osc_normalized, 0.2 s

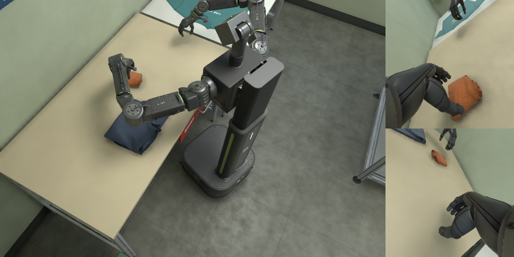R 535 -152 916, 0 0 -100, 44 90 0, 38, tips 13 14 104, 18 65 105, 3 64 105, -10 65 102, -24 67 92. L 504 296 927, -2 -1 -100, -62 78 0, 67, tips 13 0 104, 17 -79 106, 3 -79 105, -11 -79 102, -23 -79 90. Base. Camera -481 847 2158, 35 -39 -86, -69 -72 5

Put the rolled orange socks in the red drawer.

[0.000, 0.000, 0.000, 0.000, 0.000, 0.000, 0.07, 0.000, 0.000, 0.000, 0.000, 0.000, 0.000, 0.000, 0.000, 0.000, 0.000, 0.000, 0.000, 0.000, 0.000, 0.000, 0.031, -0.008, -0.097, -0.021, 0.017, -0.050, -0.67, 0.000, 0.000, 0.000, 0.000, 0.000, 0.000, 0.000, 0.000, 0.000, 0.000, 0.000, 0.000, 0.000, 0.000, 0.000, 0.000, 0.000, 0.000]
